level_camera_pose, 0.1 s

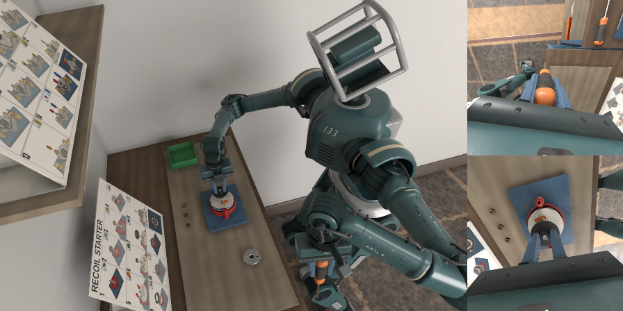R -140 909 835, -1 100 -1, 97 1 25, 21. L 132 747 408, 2 100 -3, -100 2 -4, 29. Base. Camera 1030, -6 67 74, 100 10 0
R465727459499600499597501525021 L533687352502600497400502496029 B500500500

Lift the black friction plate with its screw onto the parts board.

R466725463499600499597501525013 L533687352502600497400502496001
